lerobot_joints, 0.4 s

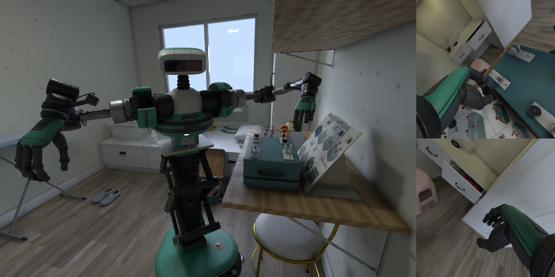R joints 132 98 -105 115 -114 87 -131, 423 -490 1116, 1 1 -100, 82 -57 0, 42, tips 15 18 125, 21 75 125, 4 76 125, -12 76 122, -28 78 109. L joints 105 93 -85 102 120 -81 -47, 405 393 1101, -1 0 -100, -52 85 1, 17, tips 16 -31 124, 24 -63 125, 7 -64 125, -10 -43 56, -22 -42 51. Torso joints 282. Base. Camera 1014 -315 1336, -87 39 -30, 42 91 -4
{"right_j1.pos": 131.8, "right_j2.pos": 98.1, "right_j3.pos": -105.1, "right_j4.pos": 115.3, "right_j5.pos": -113.9, "right_j6.pos": 87.3, "right_j7.pos": -131.1, "right_grip.pos": 44, "right_thumb_x.pos": 15.0, "right_thumb_y.pos": 18.3, "right_thumb_z.pos": 124.5, "right_index_x.pos": 21.0, "right_index_y.pos": 74.8, "right_index_z.pos": 124.8, "right_middle_x.pos": 4.1, "right_middle_y.pos": 75.8, "right_middle_z.pos": 125.0, "right_ring_x.pos": -12.4, "right_ring_y.pos": 76.3, "right_ring_z.pos": 121.8, "right_little_x.pos": -27.6, "right_little_y.pos": 77.8, "right_little_z.pos": 109.1, "left_j1.pos": 105.2, "left_j2.pos": 92.9, "left_j3.pos": -84.6, "left_j4.pos": 102.3, "left_j5.pos": 120.1, "left_j6.pos": -80.6, "left_j7.pos": -47.3, "left_grip.pos": 18, "left_thumb_x.pos": 16.2, "left_thumb_y.pos": -30.9, "left_thumb_z.pos": 124.1, "left_index_x.pos": 24.0, "left_index_y.pos": -63.1, "left_index_z.pos": 125.3, "left_middle_x.pos": 6.7, "left_middle_y.pos": -63.5, "left_middle_z.pos": 125.0, "left_ring_x.pos": -9.8, "left_ring_y.pos": -43.1, "left_ring_z.pos": 56.0, "left_little_x.pos": -21.9, "left_little_y.pos": -41.7, "left_little_z.pos": 50.8, "t1.pos": 281.9, "forward.pos": 0.0, "left.pos": 0.0, "turn_left.pos": 0.0}

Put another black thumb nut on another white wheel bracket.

{"right_j1.pos": 131.8, "right_j2.pos": 98.1, "right_j3.pos": -105.1, "right_j4.pos": 115.3, "right_j5.pos": -113.8, "right_j6.pos": 87.3, "right_j7.pos": -131.1, "right_grip.pos": 44, "right_thumb_x.pos": 15.0, "right_thumb_y.pos": 18.7, "right_thumb_z.pos": 123.8, "right_index_x.pos": 21.0, "right_index_y.pos": 75.0, "right_index_z.pos": 124.8, "right_middle_x.pos": 4.1, "right_middle_y.pos": 75.9, "right_middle_z.pos": 125.0, "right_ring_x.pos": -12.5, "right_ring_y.pos": 76.5, "right_ring_z.pos": 121.7, "right_little_x.pos": -27.5, "right_little_y.pos": 77.6, "right_little_z.pos": 109.1, "left_j1.pos": 99.8, "left_j2.pos": 79.1, "left_j3.pos": -85.9, "left_j4.pos": 98.8, "left_j5.pos": 122.4, "left_j6.pos": -76.5, "left_j7.pos": -55.2, "left_grip.pos": 3, "left_thumb_x.pos": 17.7, "left_thumb_y.pos": -43.7, "left_thumb_z.pos": 120.2, "left_index_x.pos": 22.1, "left_index_y.pos": -55.1, "left_index_z.pos": 122.6, "left_middle_x.pos": 6.6, "left_middle_y.pos": -58.2, "left_middle_z.pos": 122.9, "left_ring_x.pos": -9.9, "left_ring_y.pos": -43.3, "left_ring_z.pos": 56.0, "left_little_x.pos": -21.5, "left_little_y.pos": -41.7, "left_little_z.pos": 50.7, "t1.pos": 281.9, "forward.pos": 0.0, "left.pos": -0.1, "turn_left.pos": 0.0}
